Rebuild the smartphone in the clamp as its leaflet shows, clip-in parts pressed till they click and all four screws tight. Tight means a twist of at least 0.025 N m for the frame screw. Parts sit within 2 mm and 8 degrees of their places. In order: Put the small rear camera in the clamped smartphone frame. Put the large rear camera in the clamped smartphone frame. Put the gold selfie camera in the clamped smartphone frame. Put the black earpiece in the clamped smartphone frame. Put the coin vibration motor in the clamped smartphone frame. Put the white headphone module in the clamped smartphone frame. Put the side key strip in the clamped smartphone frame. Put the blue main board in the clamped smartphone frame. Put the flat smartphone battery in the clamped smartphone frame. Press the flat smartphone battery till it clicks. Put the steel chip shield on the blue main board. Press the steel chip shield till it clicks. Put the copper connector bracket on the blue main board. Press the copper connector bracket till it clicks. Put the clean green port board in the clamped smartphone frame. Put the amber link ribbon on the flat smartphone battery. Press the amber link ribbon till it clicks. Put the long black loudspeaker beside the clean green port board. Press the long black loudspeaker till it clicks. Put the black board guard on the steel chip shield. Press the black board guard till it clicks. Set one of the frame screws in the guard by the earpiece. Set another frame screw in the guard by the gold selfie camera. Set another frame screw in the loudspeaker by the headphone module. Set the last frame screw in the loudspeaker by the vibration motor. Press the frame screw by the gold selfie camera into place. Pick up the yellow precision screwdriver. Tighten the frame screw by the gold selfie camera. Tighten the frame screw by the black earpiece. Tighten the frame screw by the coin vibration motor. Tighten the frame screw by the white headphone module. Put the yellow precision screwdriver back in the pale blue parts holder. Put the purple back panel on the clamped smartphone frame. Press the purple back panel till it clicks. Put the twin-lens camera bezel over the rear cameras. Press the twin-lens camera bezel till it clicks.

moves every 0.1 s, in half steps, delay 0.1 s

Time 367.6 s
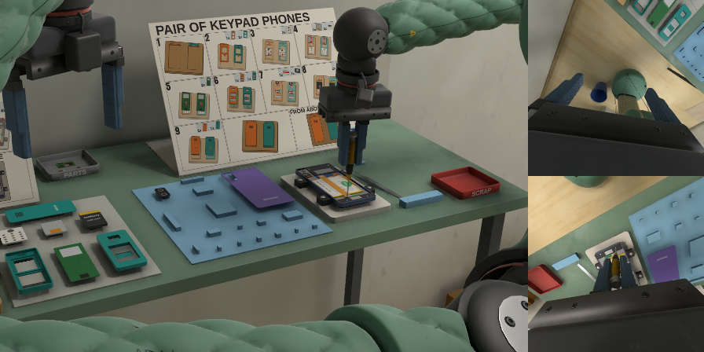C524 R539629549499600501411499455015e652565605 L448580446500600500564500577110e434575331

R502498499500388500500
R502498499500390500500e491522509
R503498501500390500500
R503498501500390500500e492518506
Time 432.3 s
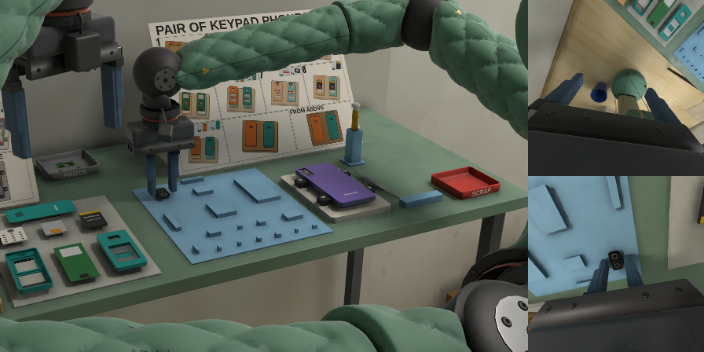C524 R458651561499600500410499457028e578576598 L448580446500600500564500577110e434575331

R504498498500500500489
hold
R503498501
hold
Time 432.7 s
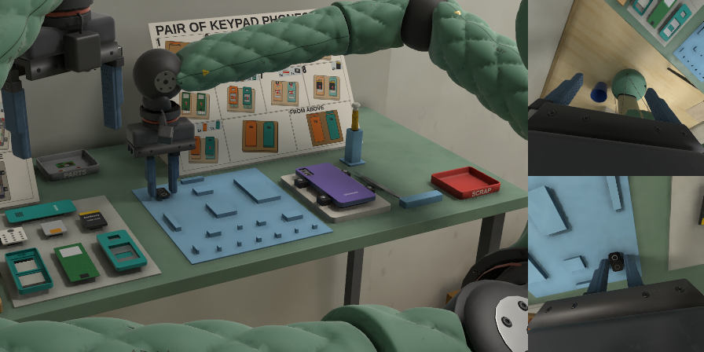C524 R458651561500600500410499457019e578577598 L448580446500600500564500577110e434575331

hold
hold
R503486501
R504472500
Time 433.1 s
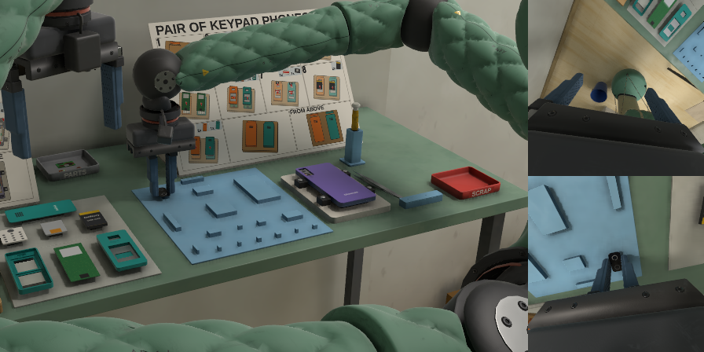C524 R458650561500600500410500457019e578576598 L448580446500600500564500577110e434575331

R514454502
R529442507
R560450517
R590468525e574486524
